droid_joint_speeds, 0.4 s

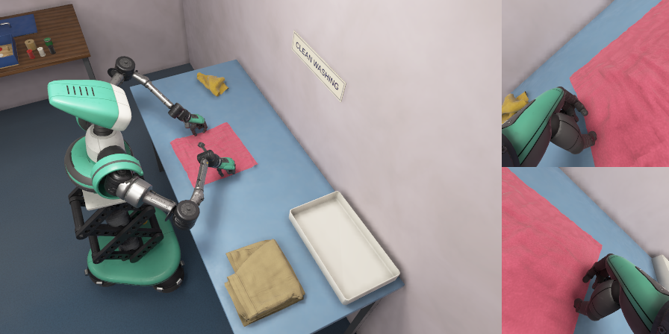R joints 74 48 -79 111 38 -69 64, 543 -127 815, 1 0 -100, 100 7 1, 20, tips 15 22 124, 15 71 125, 7 44 74, -10 40 66, -21 39 60. L joints 112 57 -123 119 43 -57 86, 515 192 815, 1 0 -100, -100 -7 -1, 19, tips 15 -23 124, 15 -71 125, 7 -44 74, -10 -40 66, -21 -39 60. Torso joints 205. Base. Camera 124 -1248 2320, 28 57 -77, 91 -42 2

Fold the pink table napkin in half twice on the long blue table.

[0.00, 0.00, 0.00, 0.00, 0.00, 0.00, 0.00, 0.99, 0.003, 0.032, -0.007, 0.005, -0.030, -0.007, 0.000, 0.000, -0.012, 0.000, 0.001, -0.010, 0.003, -0.002, -0.006, 0.00, 0.00, 0.00, 0.00, -0.01, 0.00, 0.00, 1.00, 0.004, -0.046, -0.009, 0.007, 0.040, -0.010, 0.000, 0.000, -0.010, 0.000, 0.000, -0.012, 0.002, 0.000, -0.009, 0.000, 0.000, 0.000, 0.000]
